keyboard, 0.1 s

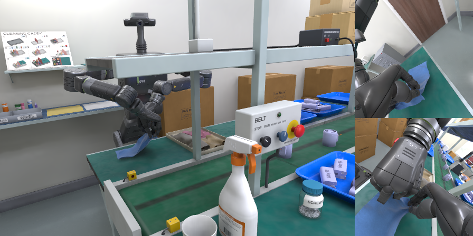R -132 366 1051, -2 100 7, 90 -1 44, 0, tips 14 39 125, 24 51 126, 6 52 126, -10 43 56, -22 41 51. L -174 368 1128, 1 100 -7, 83 3 56, 0, tips 14 -36 126, 23 -48 125, 7 -49 126, -10 -43 56, -22 -42 51. Base. Camera 461, -1 27 96, 100 5 0

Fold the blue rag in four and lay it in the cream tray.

R> r4 L> d1 r4
